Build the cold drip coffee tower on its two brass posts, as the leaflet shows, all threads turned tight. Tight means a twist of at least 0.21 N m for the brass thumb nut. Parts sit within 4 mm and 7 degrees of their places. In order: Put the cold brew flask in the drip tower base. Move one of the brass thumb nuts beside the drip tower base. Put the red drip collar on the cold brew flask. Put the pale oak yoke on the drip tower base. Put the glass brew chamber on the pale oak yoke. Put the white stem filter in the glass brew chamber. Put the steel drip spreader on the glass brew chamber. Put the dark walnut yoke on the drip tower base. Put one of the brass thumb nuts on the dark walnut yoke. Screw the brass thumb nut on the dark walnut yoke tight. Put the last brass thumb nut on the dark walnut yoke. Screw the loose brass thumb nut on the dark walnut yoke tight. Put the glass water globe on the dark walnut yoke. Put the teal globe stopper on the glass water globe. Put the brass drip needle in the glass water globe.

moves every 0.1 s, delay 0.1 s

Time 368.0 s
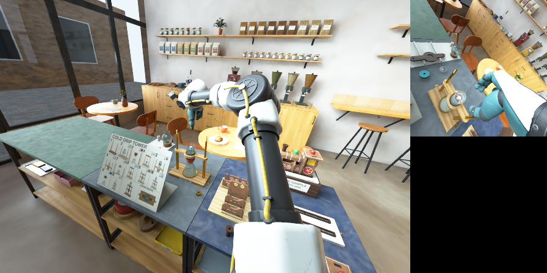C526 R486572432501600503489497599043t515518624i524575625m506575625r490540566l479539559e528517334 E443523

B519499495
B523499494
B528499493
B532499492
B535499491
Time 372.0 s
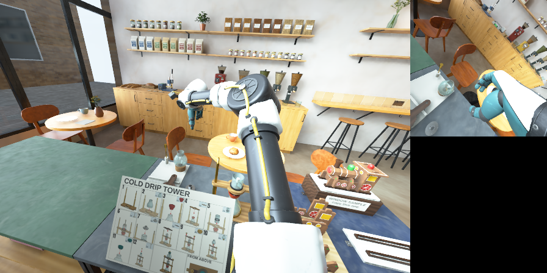C526 R486572432502600503489497599043t515518624i524575625m506575625r490540566l479539559e528517334 E443523

R501518492500502500500
R502530489500504500500
R502539486500505500500
R502547483499505501500
R501549483499506501500
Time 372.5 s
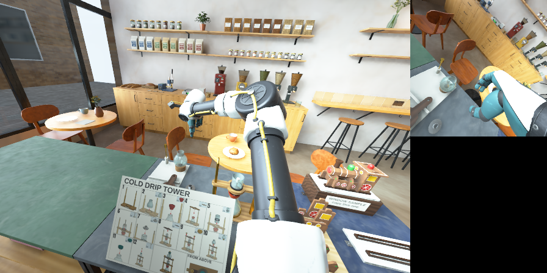C526 R487584428502600503495498600043t515518624i524575625m506575625r490540566l479539559e535522336 E443523

R502552482500506501500
R502552481500506500500
R502552481499506500500
R502551482499506501500
R501552481500506501500
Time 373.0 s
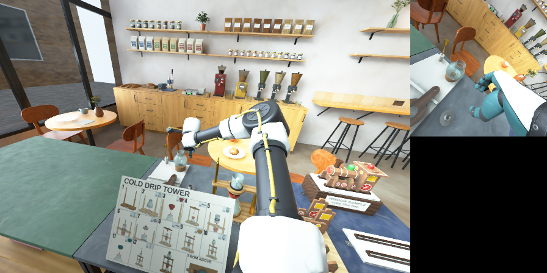C526 R487612420501600501505499600043t515518624i524575625m506575625r490540566l479539559e541533340 E443523

R502551481500507501500
R502548483500506501500
R501544486499505501500
R501535490499504500500
R501525493500503500500
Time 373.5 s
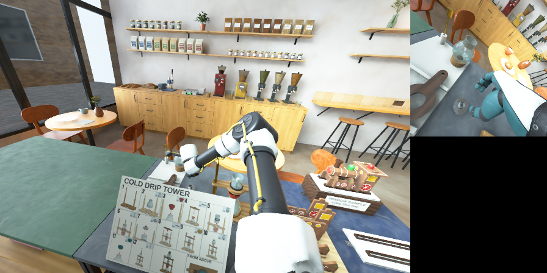C526 R488638412500600500516500599043t515518624i524575625m506575625r490540566l479539559e535541343 E443523

R500512496
R500503498
hold
hold
hold
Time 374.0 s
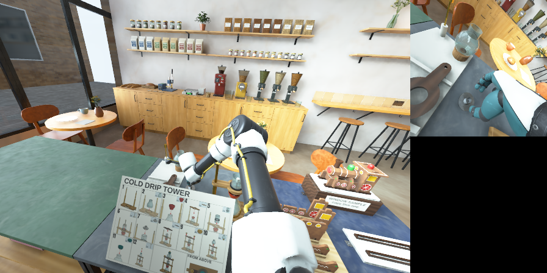C526 R488646410500600500518500598043t515518624i524575625m506575625r490540566l479539559e530543344 E443523

hold
R500497500
R500497501
hold
R501498499500501500500
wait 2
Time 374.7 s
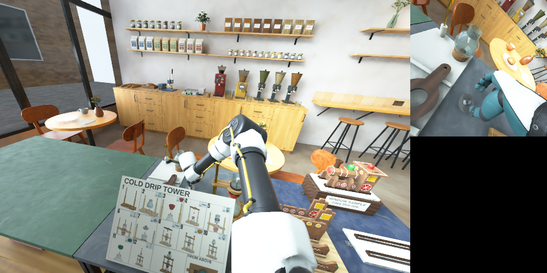C526 R488646411500600500519500598043t515518624i524575625m506575625r490540566l479539559e530543344 E443523

R500506498
R501514497
R501520497
R501521498t500506500i500495500m500494500
R500517498t500512500i500489500m500488500
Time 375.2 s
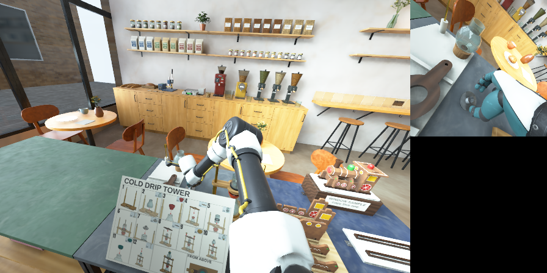C526 R488651411500600500519500598043t515518624i524575625m506575625r490540566l479539559e526545345 E443523

R500512498m500488500
R500505498t500511500i500489500m500488500
R501501499t500510500i500491500m500495500
Rt500503500i500496500m500495500
Ri499500500m500497499
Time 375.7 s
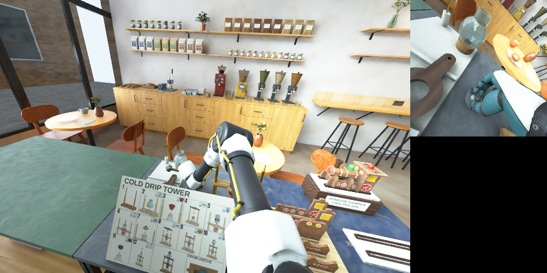C526 R488658410500600500519500598016t515530625i524561625m506561626r490540566l479539559e522549346 E443523

Rt501509497i499497499m500494498r500501498l500500499
R500499498t502516495i499494498m499492497r500500497l500500497
Rt502518494i499492497m499492496l501500497
Rt502518494i499491497m499490496r500500497
Rr500500497l501501498
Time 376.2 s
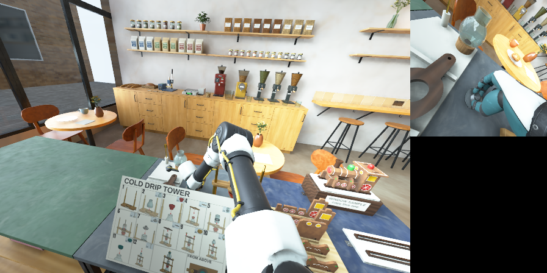C526 R488658410500600500519500598014t515532624i524561625m506560625r490540563l479539557e522549346 E443523

Rl500500498
R501497499r500500497l500500498
R501490499501499500500l500500498
R500480499501498500500
R497469499500495500500t501517494r500501497l500501498
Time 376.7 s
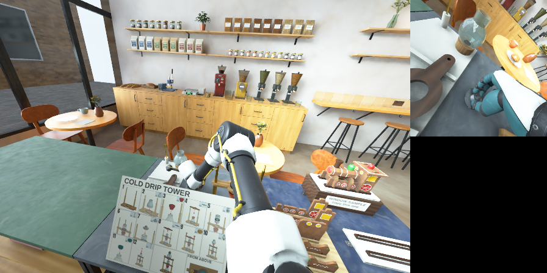C526 R489656410500600501518499598013t516532624i525561625m506559626r490540560l479540554e523548345 E443523

R493460499500492500500
R489454500500489500500
R486450501500487500500t500516495r500501499l500501499
R485449501500486500500
R485450500500486500500
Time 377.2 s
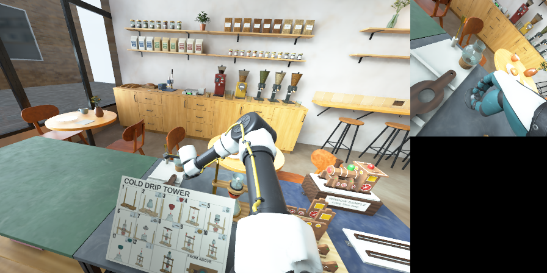C526 R483634411500600501501499600013t516532624i525560625m506559626r490541557l478541552e535541343 E443523

R485450500499487500500t499516495i497491497r500501499l500501499
R485448501500487500500
R486450501500487500500
R488455500500488500500
R490462500500490500500
